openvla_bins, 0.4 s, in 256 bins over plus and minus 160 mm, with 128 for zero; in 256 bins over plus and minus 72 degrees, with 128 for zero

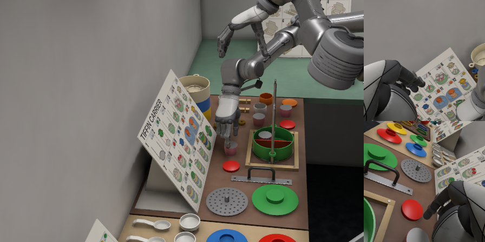R 170 59 1561, 13 87 47, -45 48 -75, 40, tips 12 12 134, 17 90 135, 7 47 80, -11 43 71. L 183 -205 1350, 7 85 53, 98 5 -21, 104, tips 9 10 133, 25 -112 135, 6 -113 135, -11 -113 131. Base. Camera 950, -7 -85 -53

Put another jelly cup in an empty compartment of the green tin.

128 130 129 128 128 128 98 128 130 128 128 126 128 128 128 128 128 128 128 128 128 128 128 128 128 255 128 128 128 128 128 128 128 128 128 128 128 128 128 128 128
